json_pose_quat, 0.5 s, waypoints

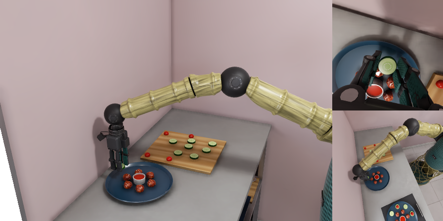R 984 -38 869, -1 -1 -100, -11 -99 1, 38. Base. Camera 383 1049 1659, 31 -86 -41, -94 -33 -1
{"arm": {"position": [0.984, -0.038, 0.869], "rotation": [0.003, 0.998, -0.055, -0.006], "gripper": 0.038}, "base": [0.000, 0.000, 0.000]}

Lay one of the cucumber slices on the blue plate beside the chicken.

{"arm": {"position": [0.990, -0.023, 0.865], "rotation": [0.001, 0.999, -0.050, -0.003], "gripper": 0.036}}
